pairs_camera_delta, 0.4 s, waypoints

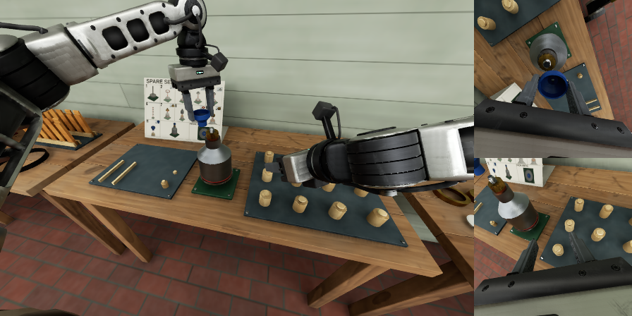R 108 13 384, -29 6 95, 92 -24 30, 57. L -100 -124 442, -1 78 63, -80 37 -47, 49. Camera 444, 0 -78 -63

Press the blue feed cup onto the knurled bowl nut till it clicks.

R: position x=+0 y=+0 z=+0 rotation rx=-0.1 ry=+0.0 rz=-0.1 | L: position x=+25 y=+2 z=-4 rotation rx=+0.0 ry=+0.1 rz=-0.1 grip=-10
